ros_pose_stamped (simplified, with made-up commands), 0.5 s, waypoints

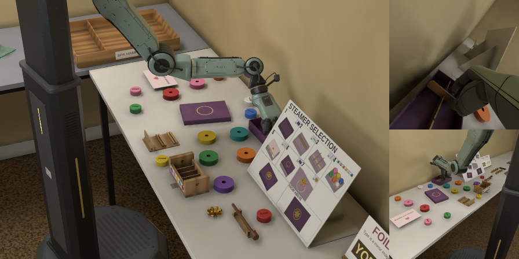R 539 -436 37, -1 -7 -100, -23 -97 7, 0, tips 20 46 148, 31 62 150, 8 64 150, -13 51 67. Base. Camera -874 -1869 1390, 49 67 -55, 80 -59 0
pose: {position: {x: 0.5390, y: -0.4363, z: 0.0374}, orientation: {x: 0.992, y: -0.116, z: -0.001, w: 0.037}}
gripper: {position: 0.0000}
thumb: {thumb_x: 0.0196, thumb_y: 0.0465, thumb_z: 0.1475}
index: {index_x: 0.0312, index_y: 0.0623, index_z: 0.1497}
middle: {middle_x: 0.0079, middle_y: 0.0636, middle_z: 0.1497}
ring: {ring_x: -0.0134, ring_y: 0.0513, ring_z: 0.0672}
base: {forward: 0.0000, left: 0.0000, turn_left: 0.000}

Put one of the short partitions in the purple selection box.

pose: {position: {x: 0.5389, y: -0.4365, z: 0.0280}, orientation: {x: 0.993, y: -0.116, z: -0.003, w: 0.036}}
thumb: {thumb_x: 0.0196, thumb_y: 0.0455, thumb_z: 0.1475}
index: {index_x: 0.0312, index_y: 0.0634, index_z: 0.1497}
middle: {middle_x: 0.0080, middle_y: 0.0647, middle_z: 0.1497}
ring: {ring_x: -0.0133, ring_y: 0.0505, ring_z: 0.0677}
base: {forward: -0.0001, left: 0.0000, turn_left: 0.000}
